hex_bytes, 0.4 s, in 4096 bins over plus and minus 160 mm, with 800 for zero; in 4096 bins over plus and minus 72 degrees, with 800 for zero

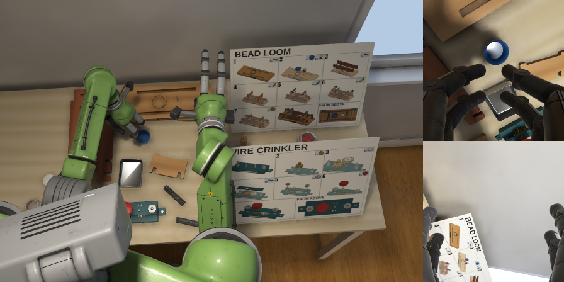R -8 1032 570, -5 34 94, 15 -93 35, 126, tips 18 -74 147, 18 74 147, -18 74 147, -18 -74 147. L -249 1364 587, 17 98 -9, 88 -19 -43, 17, tips 18 17 147, 18 -17 146, -18 -17 146, -18 17 147. Base. Camera 1469, 0 93 37, 100 0 0

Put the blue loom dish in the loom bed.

8068007FE8008008000008008008008008008008008008008008008008057E9870800800800DC5800800800800800800800800800800800800800800800
